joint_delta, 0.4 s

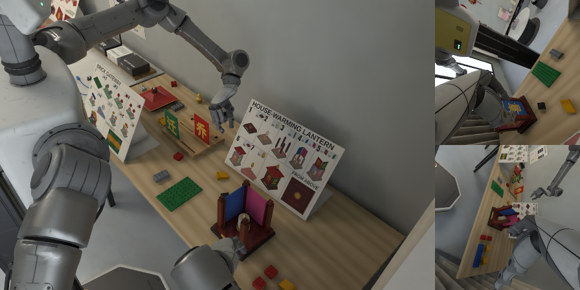R joints -46 54 43 135 -92 65 104, 289 -432 333, 42 -31 -85, 37 92 -15, 104, tips 9 -10 133, 25 112 135, 7 113 135, -11 113 131. L joints 91 40 -125 70 -12 72 6, 589 81 275, 4 -48 -88, 99 14 -3, 13, tips 15 -30 134, 16 -71 135, 7 -47 80, -11 -43 71. Torso joints 863. Base. Camera 61 -699 1031, 40 63 -67, 85 -53 1

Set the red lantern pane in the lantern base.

R500499498499498499499500t500500500i500500500 L463568507448434572465501t500499500i500500500m500500500r500500500 T501
